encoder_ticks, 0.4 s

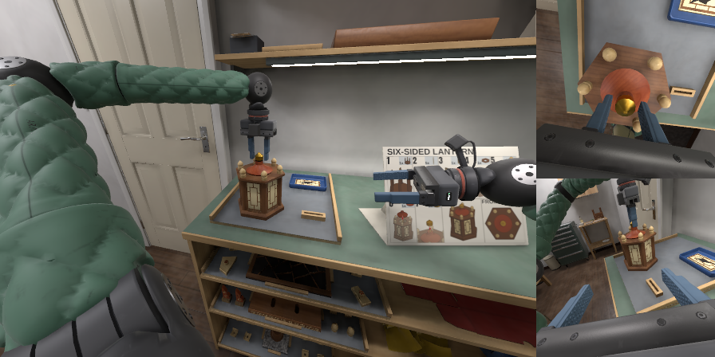R joints 85 34 -73 117 -45 39 -43, 583 148 217, -30 92 -26, 95 31 0, 110. L joints 10 117 4 121 120 -88 55, 523 511 220, -1 0 -100, 44 -90 0, 42. Torso joints 457. Base. Camera 124 69 419, 64 64 -43, 71 -71 0
3017,2440,1216,3377,1540,2491,1561,110,2162,3381,2094,3423,3419,1042,2675,42,457,0,0,2048

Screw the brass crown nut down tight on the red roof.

3017,2440,1216,3377,1540,2491,1561,110,2165,3493,2019,3424,3485,1143,3167,42,458,0,0,2048
